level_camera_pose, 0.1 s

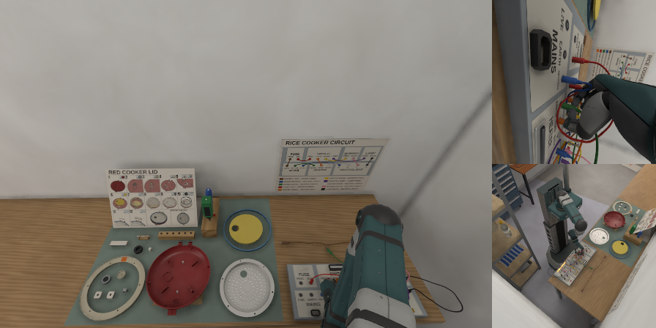R 359 948 331, 72 64 26, -35 1 94, 1, tips 18 34 105, 19 55 107, 7 44 72. Base. Camera 998, 0 66 75, 100 0 0
R590737333572564526465501594001t500500500i500500500m500500500 B500500500

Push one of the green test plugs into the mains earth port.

R590737333572564527465500594000t503519489i504481487m500500497
